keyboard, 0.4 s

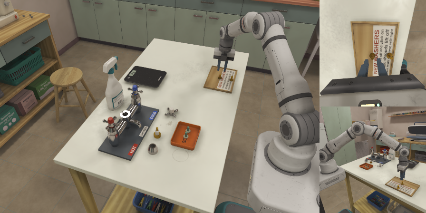R 346 825 1260, 0 100 0, 97 0 -25, 24. Base. Camera 900, -1 66 75, 100 1 0

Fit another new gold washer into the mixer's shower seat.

> a1 f25
